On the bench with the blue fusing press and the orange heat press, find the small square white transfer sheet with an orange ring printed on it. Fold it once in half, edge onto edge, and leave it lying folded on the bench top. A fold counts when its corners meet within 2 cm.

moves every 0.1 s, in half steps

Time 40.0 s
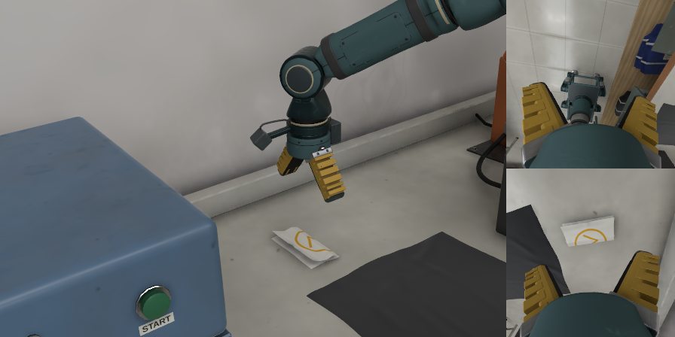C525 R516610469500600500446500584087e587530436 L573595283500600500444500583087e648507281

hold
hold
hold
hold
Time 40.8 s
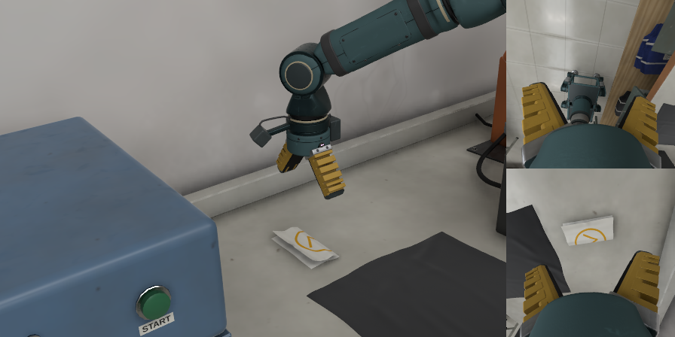C525 R515610469500600500446500584087e587530436 L573595283500600500444500583087e648507281

done
